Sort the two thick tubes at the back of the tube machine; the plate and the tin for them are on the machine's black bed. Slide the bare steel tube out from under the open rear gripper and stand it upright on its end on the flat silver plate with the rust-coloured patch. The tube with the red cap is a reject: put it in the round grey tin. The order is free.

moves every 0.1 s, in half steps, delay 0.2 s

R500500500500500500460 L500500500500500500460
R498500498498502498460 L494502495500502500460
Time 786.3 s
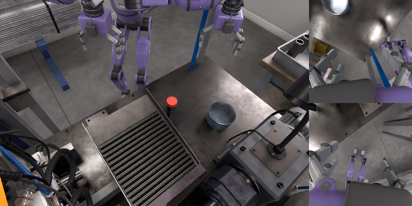C555 R452631403500600500401500515128e379581443 L569633415500600500401500515128e486585424

R493502493496504496460 L487504487500506500460
R483504486493506491500 L473508471500510500500
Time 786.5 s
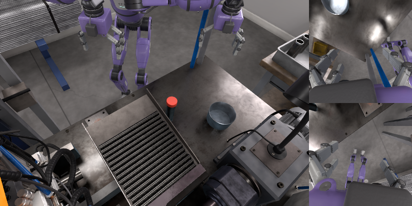C555 R452631403500600500401500515128e379581443 L569633415500600500401500515128e486585424

R476504477489510487460 L457514455500516500500
R469506470486514482460 L442518441500524500461
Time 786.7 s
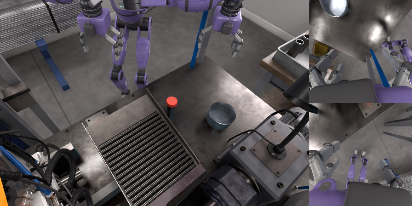C555 R451631402501600498401502516122e377582444 L568633414500600500401500517127e485585424

R465506466482518478468 L433520430500528500500
R462508462481518476500 L428520426500530500500
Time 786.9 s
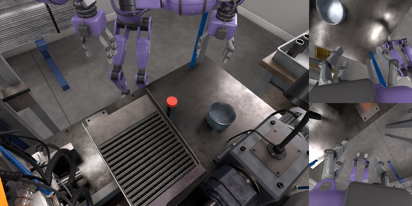C555 R448631399508599493403509521088e373583445 L562635407500600500403500525090e482587424

R460508461481518476500 L426520423500530500500
R462508462481518476500 L428522424498530500500e465510510
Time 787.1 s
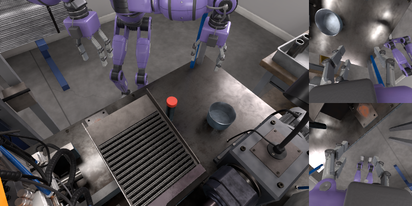C555 R444632395516598485406520527082e366585448 L554638399500600501407500536088e476589425

R462506462480520478500 L428524424498530502500
R464504466482518480500 L428522424498530502500
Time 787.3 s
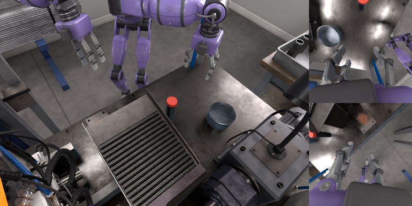C555 R439633391524594476410531532056e358588452 L546640390500600501412500547079e472591426

R469506470484514480500 L430522426500530500500
R476506477488510485500 L433520428498528500500
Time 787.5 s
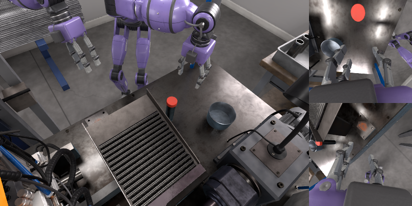C555 R435634386529590467416540536056e352591455 L538643382500600501418500557078e468592427

R485504486493508491500 L440518437498524502500
R493500493496504496500 L457514453498518502500
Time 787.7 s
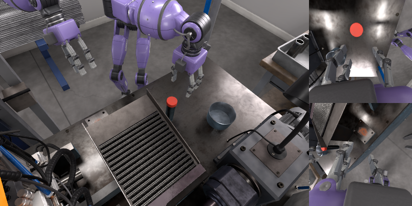C555 R432634383534586461421548537056e347593459 L530645373500600501425500566078e467595427

R498500498 L475508471498510500500
L487504487498506500500
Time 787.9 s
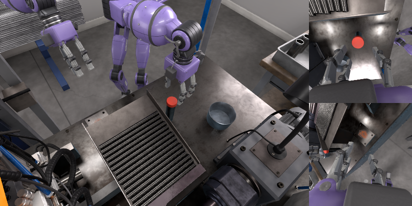C555 R431635382535584458423551538056e345594461 L523647367500600501431499573078e466596427

L494502495
hold
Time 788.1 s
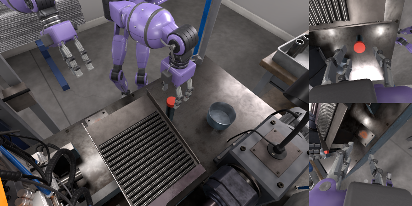C555 R431635382536583458423552538056e344595461 L521648364500600500434500575078e466597427

hold
hold
